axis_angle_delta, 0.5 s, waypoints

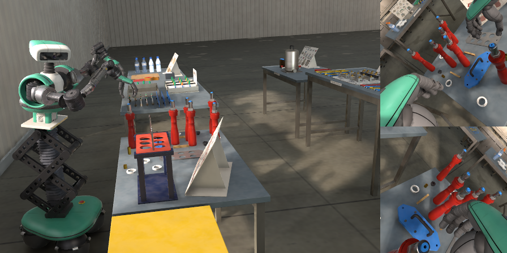R 532 -23 341, 0 -1 -100, 90 43 0, 48, tips 15 16 124, 21 78 125, 4 78 125, -12 79 122, -27 81 109. L 398 204 427, -1 0 -100, -97 25 1, 96, tips 15 12 123, 21 -106 124, 4 -106 125, -13 -107 122, -28 -104 102. Base. Camera 1058 -2320 799, -7 96 -28, 100 5 -5

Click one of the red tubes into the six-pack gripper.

right position: -0.4 0.6 -8.4; rotation: 0.05 -0.61 0.79 0.1; gripper: 4.8; thumb: -0.1 0.0 0.0; index: 0.0 0.0 0.0; middle: 0.0 0.0 0.0; ring: 0.0 0.0 0.0; little: 0.0 0.1 0.0
left position: 0.0 0.0 0.0
base: 0.0 0.0 0.0
